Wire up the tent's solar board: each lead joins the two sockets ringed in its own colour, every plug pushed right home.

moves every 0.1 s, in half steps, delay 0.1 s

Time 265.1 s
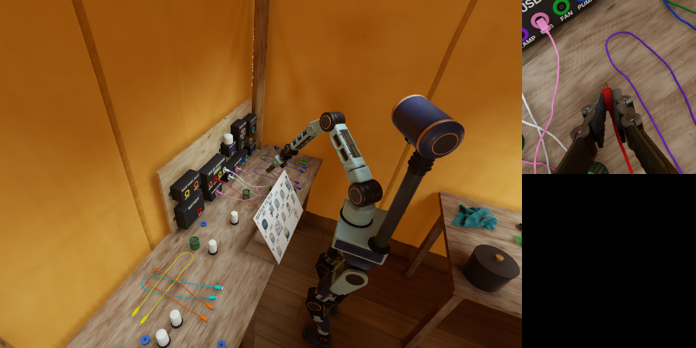C538 R528765603461583539570499571012e593638535

R554416428498494499500
R543410430498494499500
R525402432498494499500
R505400436498494499500
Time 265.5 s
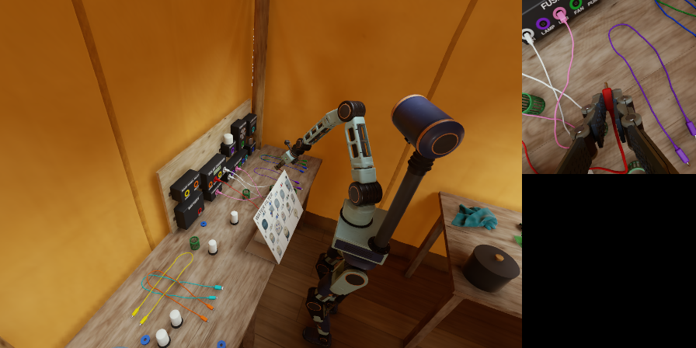C538 R540746588460583538568499573012e606620521

R481398442498494499500
R461396449498494499500
R441398457500494500500
R430402464500494500500
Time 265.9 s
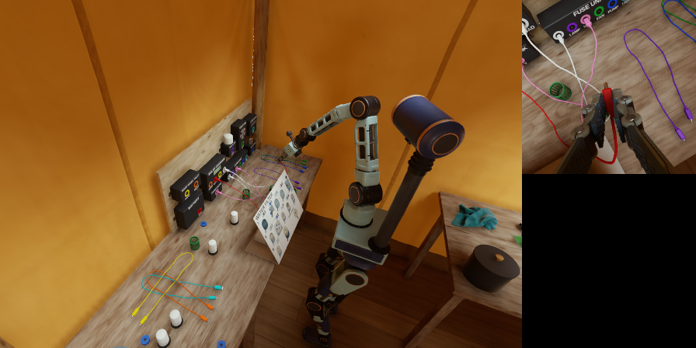C538 R537724575458584536565500576012e609607501

R425404466499492502500
R424406470501492503500
R424406470502494501500
R424408468500494500500
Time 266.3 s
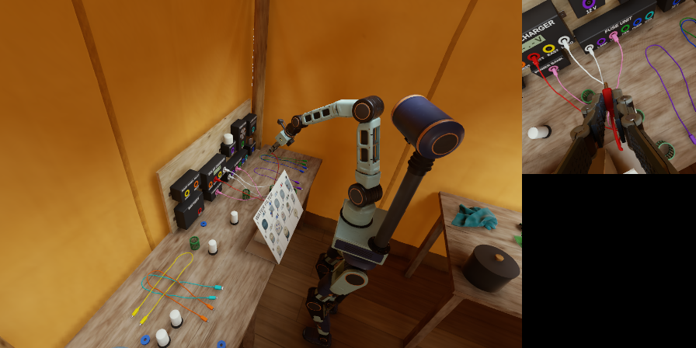C538 R522703567456583534561500580012e607604489

R423410465499494502500
R421416460501494503500
R418434446501492503500
R416454428501492503500
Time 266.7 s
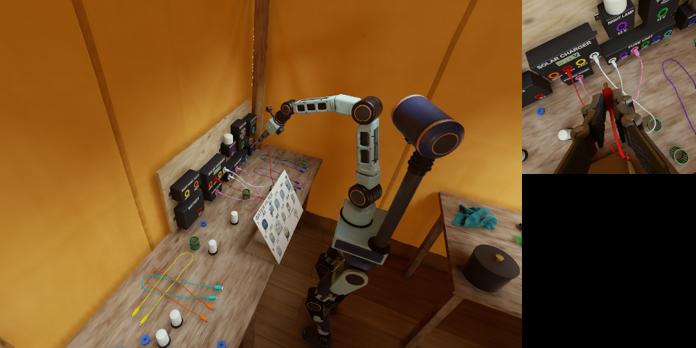C538 R505683559454583532557500582012e605603485

R424490417500494500500
R432520407500494500500
R444550405499492502500
R456566405499492502500
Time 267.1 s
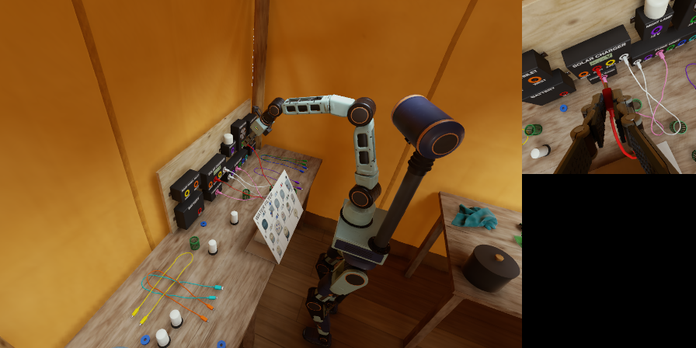C538 R489680541453583530553500585012e599604483

R466574408500492500500
R466578408500494500500
R464582412500494500500
R464584418500494500500
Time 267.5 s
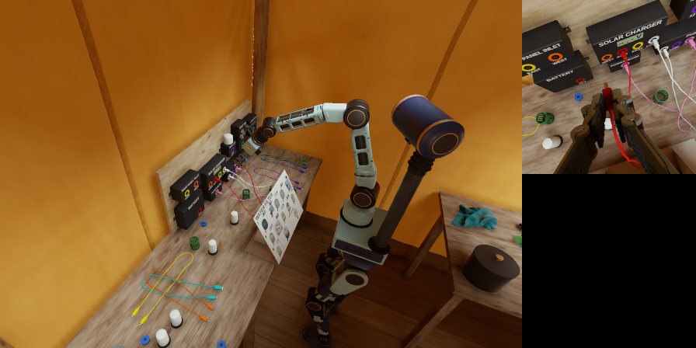C538 R480695521451583528549500587012e593605480

R464592429498494499500
R463598439498494499500
R460604453500494500500
R459610466500494500500
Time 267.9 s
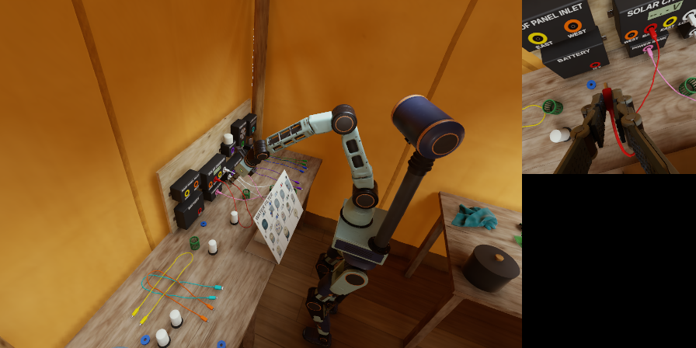C538 R472715505450583525545500589012e580611477

R459614483499496502500
R458614497499496502500
R460612509
R460614517499496502500
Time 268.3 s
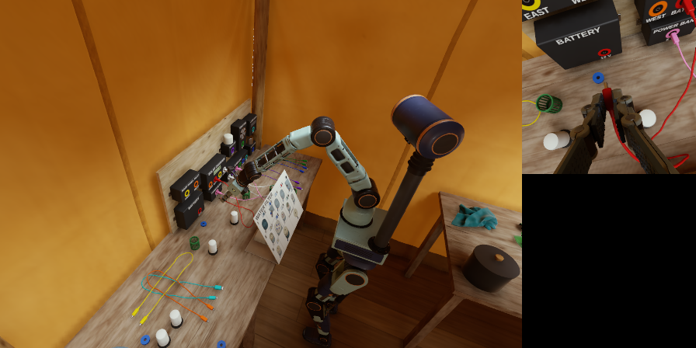C538 R463740500450583523542500591012e562623473

R456612520
R455608524502498501500
R445594529
R437574532
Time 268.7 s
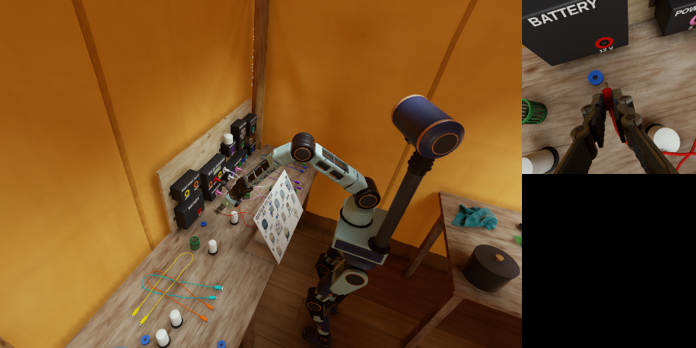C538 R454765504449583522540500592012e546642473

R440548531499500502500e472572552
R452524525e486550548
R472506517
hold
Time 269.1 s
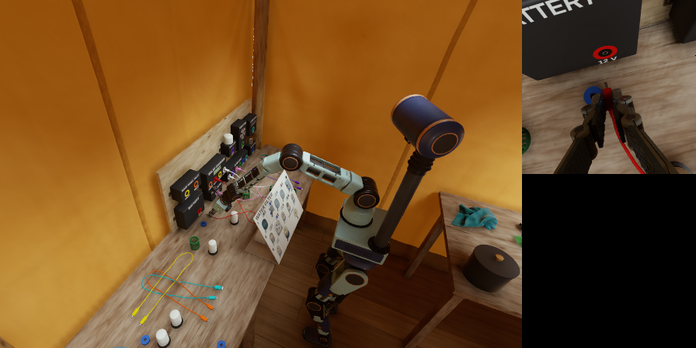C538 R441777509449583522540500592012e539658482

hold
hold
hold
hold
R490498509
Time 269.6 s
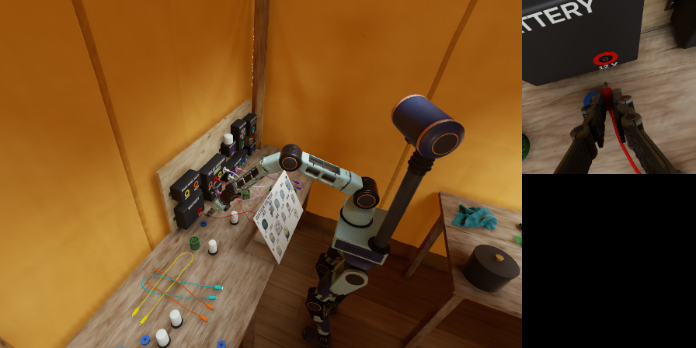C538 R440777510449583522540500592012e539659483

R483498517
R480500518499500502500
R481500516
R482498515
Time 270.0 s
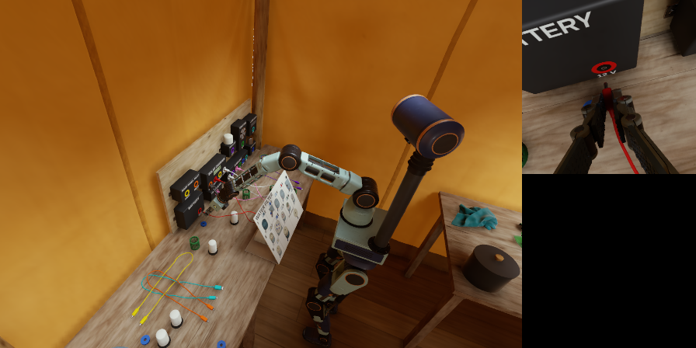C538 R437776513449583522540500592012e539661487

R483498511
R486500508
R488500504
R487500506
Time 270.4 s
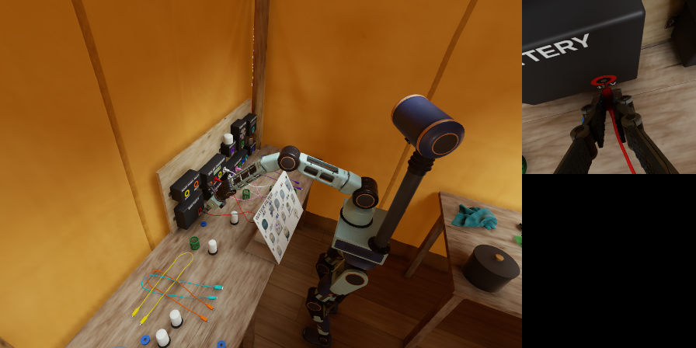C538 R434776515448583522540500592012e539665490

R487500506
R485498507
R483498511
R479498511
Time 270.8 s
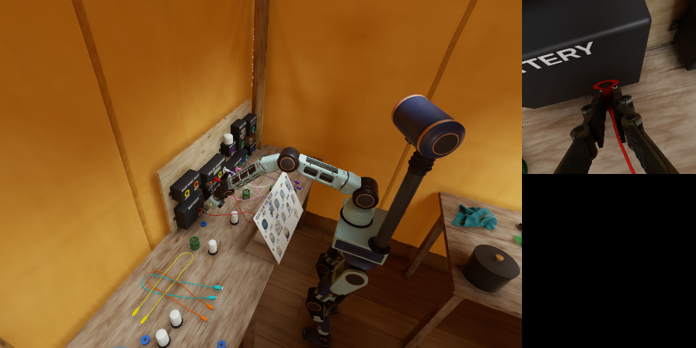C538 R432776515449583522540500592012e538667492

R476498513
hold
hold
R492500505
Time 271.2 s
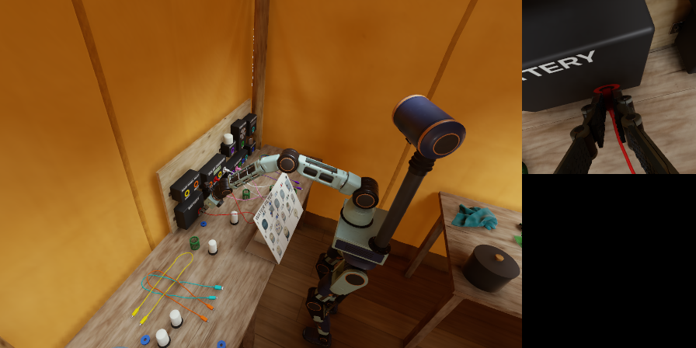C538 R431776516450584521540500592012e538669493

R497500501502500505523
R500500500
hold
hold
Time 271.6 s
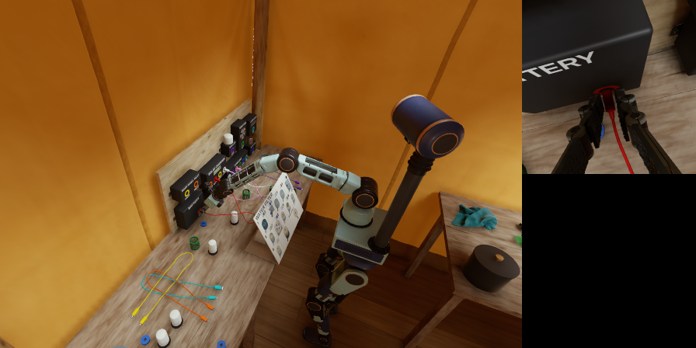C538 R431776516448583522540500592024e538668492

R502496501
R507478498
R517454494
R539436482
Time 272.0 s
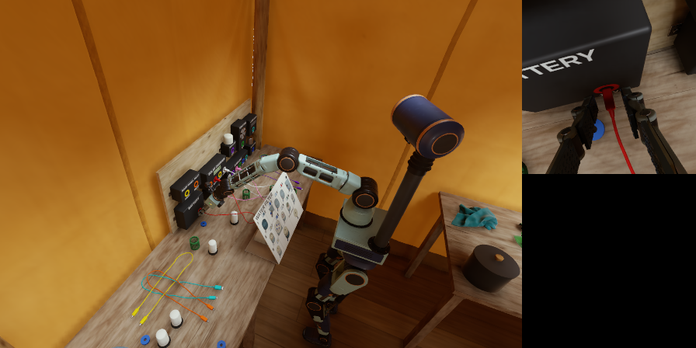C538 R431775516448582522540500592035e539666491

R559430473
R572426467
R574426466
R574426466
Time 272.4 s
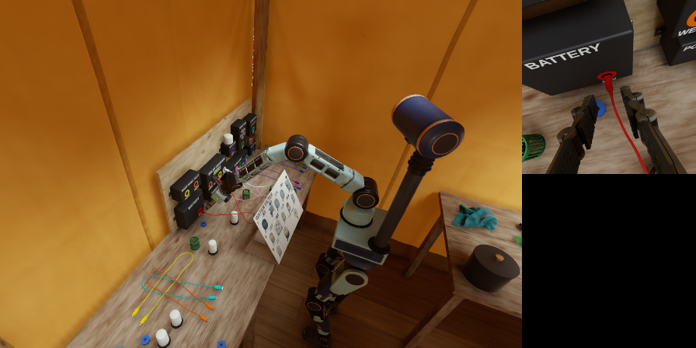C538 R443760511447582522539500592035e545645484

R576426466
R576426466
R574428466
R573428465e577432488
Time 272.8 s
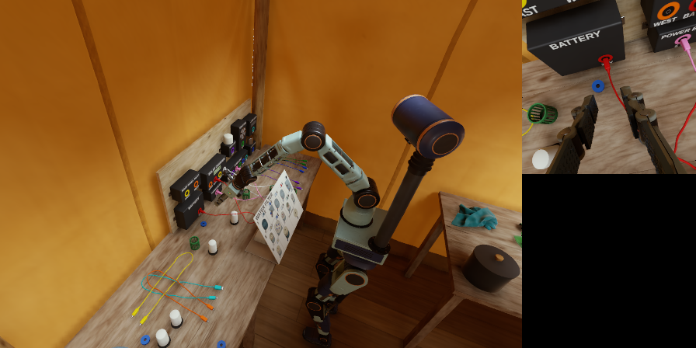C538 R459743504447582522540501592035e559626476

R567434467e577442494
R557444474e566454495
R544458478e553466494
R524476487
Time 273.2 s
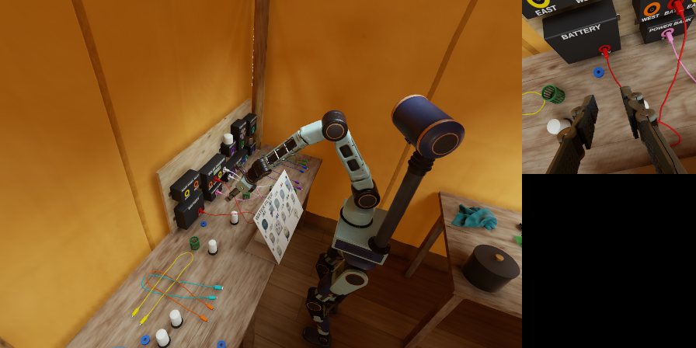C538 R474729497447582522540501592035e575613472

hold
hold
hold
hold
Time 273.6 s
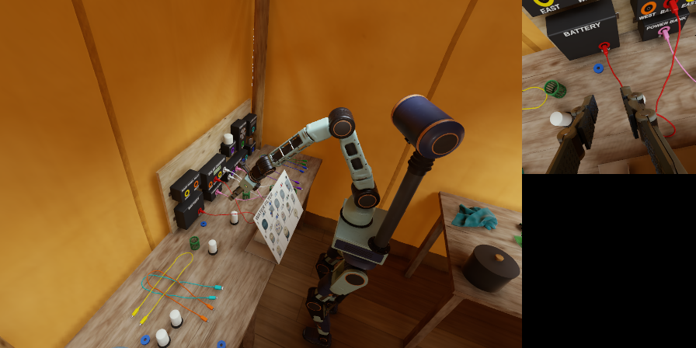C538 R477726496448582522540500592035e579611472

B500501500
B500504500
B501506500
B501509500
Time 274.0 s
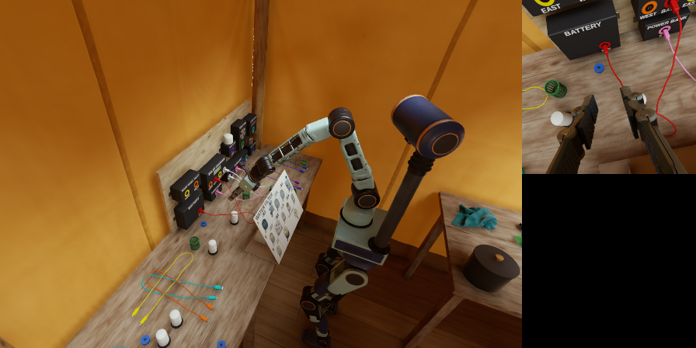C538 R477726495448582522540500592035e579611472

B502511500
B502514500
B502516500
B502519499
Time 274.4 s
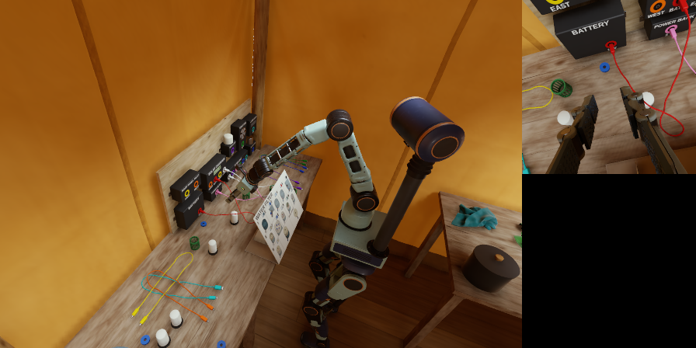C538 R474726490448582522540500592035e576611468

B503521499
B503523500
B503525500
B503527499
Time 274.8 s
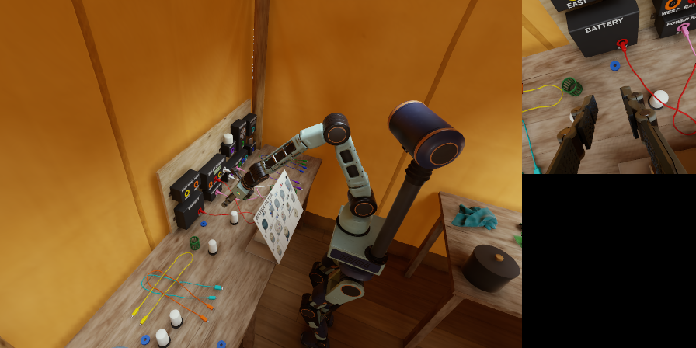C538 R469726482448582522540500592035e571611460

B504529499
B504530500
B504532500
B505534499
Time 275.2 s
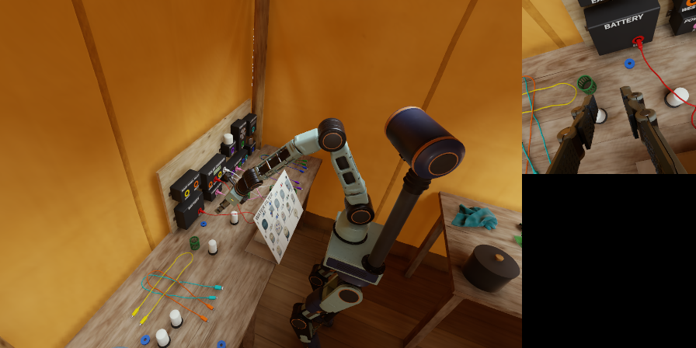C538 R463726472448582522540500592035e565611449

B505535499
B505536500
B505537500
B505538499
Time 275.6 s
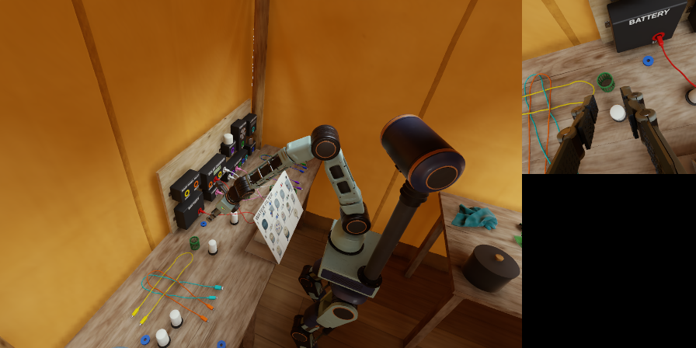C538 R455726458448582523540500592035e557611436

B505539499
B505539499
B505540499
B505540500
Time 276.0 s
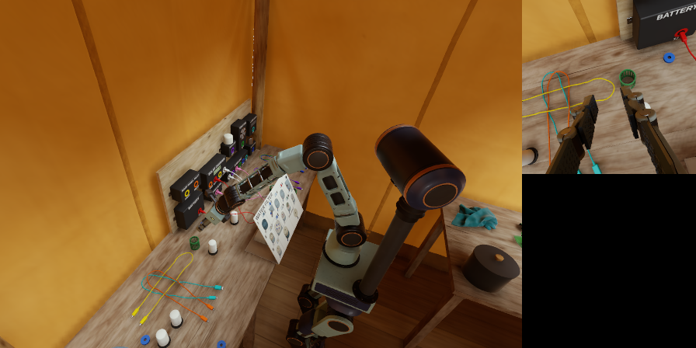C538 R446726444448582523540500592035e549611422

B505540500
B505539499
B505539499
B505539499
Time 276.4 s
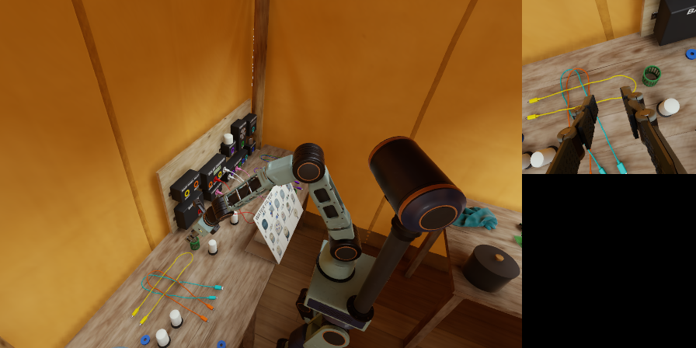C538 R437726429448582523541500591035e540611407

B505539500
B505538500
B505537499
B505536499
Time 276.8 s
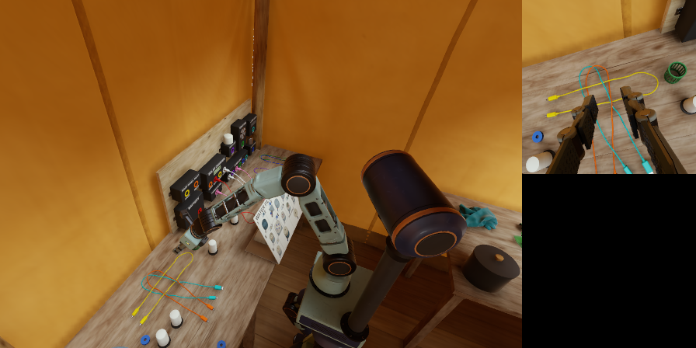C538 R428726415448582523541500591035e531611392

B505535499
B504534500
B504532500
B504530500
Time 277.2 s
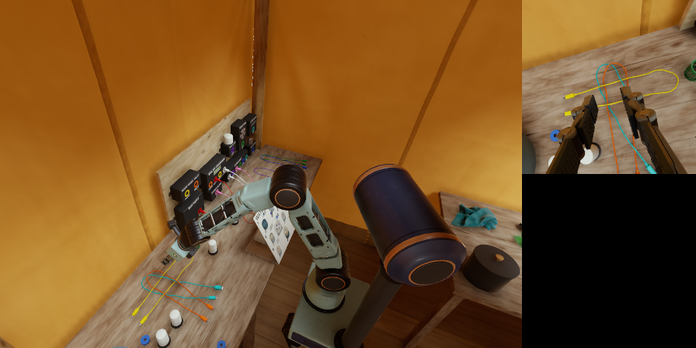C538 R420726402448582523541500591035e523611379

B504528499
B503526499
B503524500
B503522500
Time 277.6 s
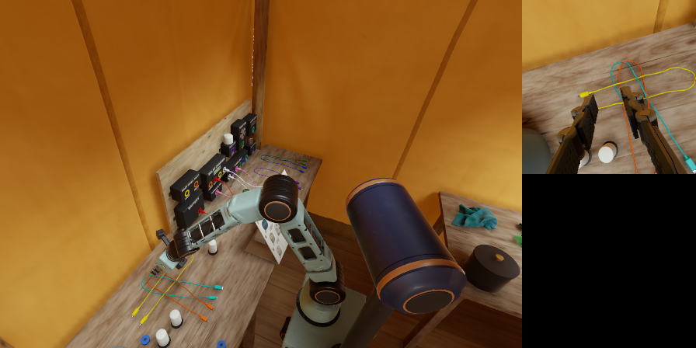C538 R414726392448582523541500591035e516611368

B503521499
B502518499
B502515500
B502513500
